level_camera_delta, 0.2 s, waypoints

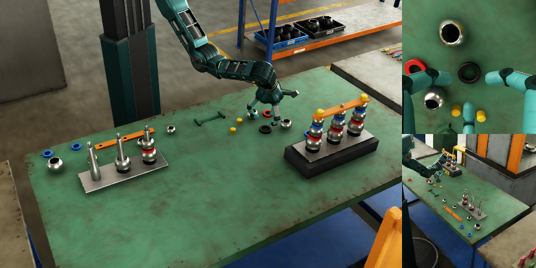R 247 932 1282, 0 100 0, -62 0 -78, 55, tips 0 -36 141, 31 18 141, -31 18 141. Base. Camera 1806, 0 62 79, 100 0 0

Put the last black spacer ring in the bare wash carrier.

R500499499501500500501t500500500i500500500m500500500 B500500500
